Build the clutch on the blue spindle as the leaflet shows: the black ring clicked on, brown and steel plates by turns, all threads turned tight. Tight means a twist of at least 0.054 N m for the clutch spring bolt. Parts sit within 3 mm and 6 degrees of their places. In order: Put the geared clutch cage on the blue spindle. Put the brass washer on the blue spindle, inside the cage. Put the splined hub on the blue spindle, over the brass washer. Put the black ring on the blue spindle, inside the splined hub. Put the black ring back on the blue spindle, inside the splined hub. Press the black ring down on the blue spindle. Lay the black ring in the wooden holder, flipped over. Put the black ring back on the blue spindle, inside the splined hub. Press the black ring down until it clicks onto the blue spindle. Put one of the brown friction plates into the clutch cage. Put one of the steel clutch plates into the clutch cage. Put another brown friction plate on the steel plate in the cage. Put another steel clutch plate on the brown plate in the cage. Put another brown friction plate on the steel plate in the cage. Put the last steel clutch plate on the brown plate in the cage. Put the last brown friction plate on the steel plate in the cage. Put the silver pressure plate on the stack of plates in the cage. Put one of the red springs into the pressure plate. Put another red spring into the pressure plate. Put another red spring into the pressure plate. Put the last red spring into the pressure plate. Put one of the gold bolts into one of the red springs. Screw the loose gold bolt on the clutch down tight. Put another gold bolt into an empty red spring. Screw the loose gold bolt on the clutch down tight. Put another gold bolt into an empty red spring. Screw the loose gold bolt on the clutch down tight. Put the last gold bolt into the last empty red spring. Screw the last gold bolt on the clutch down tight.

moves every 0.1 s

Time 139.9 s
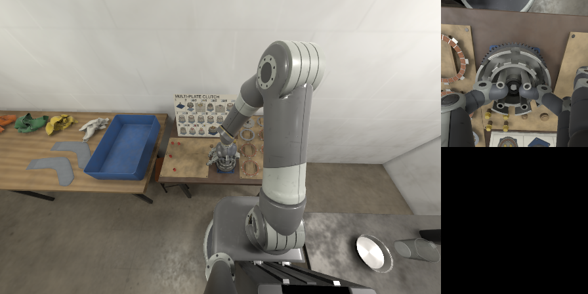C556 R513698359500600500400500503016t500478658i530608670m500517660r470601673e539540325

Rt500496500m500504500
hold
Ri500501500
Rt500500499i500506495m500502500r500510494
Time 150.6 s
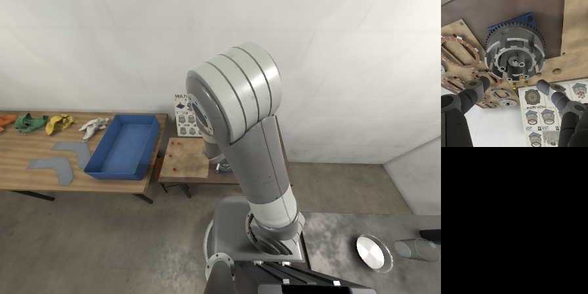C556 R512684358520587544409500541080t500445676i530624657m500548678r470624657e508531294

R497502499512510494500t500503500i500501500m500499500r500501500
R499502499512510494500
R498503499512510493500t500502500r500501499e465518494
R498503499512510492500
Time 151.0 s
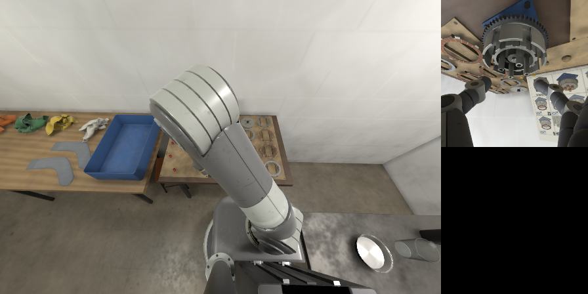C556 R512685359536575555416500555074t500449676i530625656m500546678r470624658e495537293

R498503498511510492500r500501499
R499503499510510492500r500502498
R499503500510510491500
R498503499510509491500
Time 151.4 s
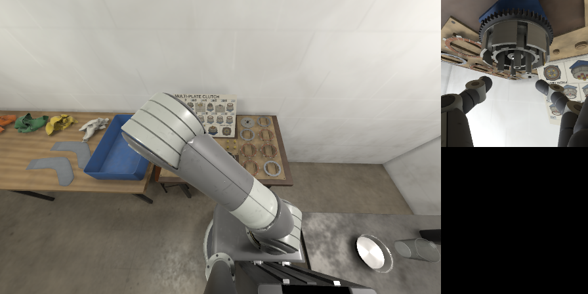C556 R512686358553561559426500567074t500450676i530625656m500547678r470623659e482547292

R498503499509508492500
R500502499507507494500r500503497
R500501500504505496500
R500502500502502497500
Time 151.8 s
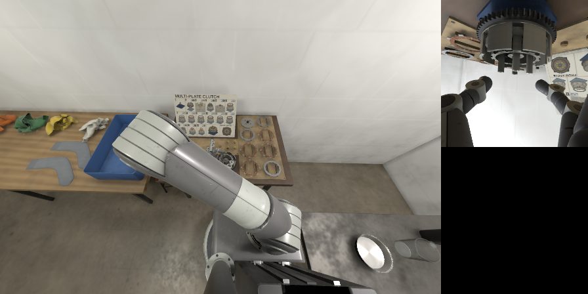C556 R511686358564551558432500574074t500450676i530625656m500547678r470622659e473556292

R500504500
R500506500
R500507500
R501508500
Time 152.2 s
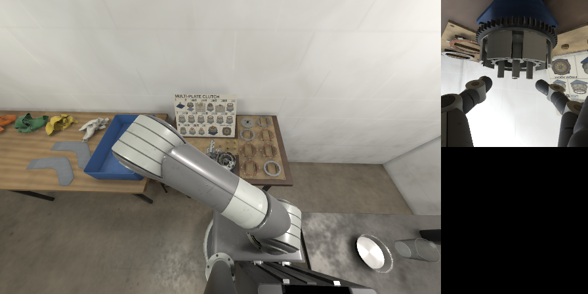C556 R511689358564550559432500574074t500450676i530625656m500547678r470622659e471559292

R500508500
R500507500
R500506500
R500505500
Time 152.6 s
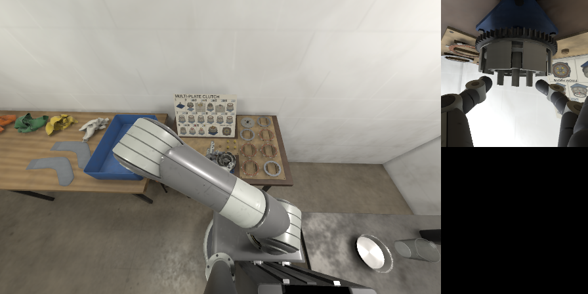C556 R511692358564550559432500574074t500450676i530625656m500547678r470622659e469562293

R500503500
hold
hold
R501501500t500505500m500495500r500502498
Rt500512500m500488500
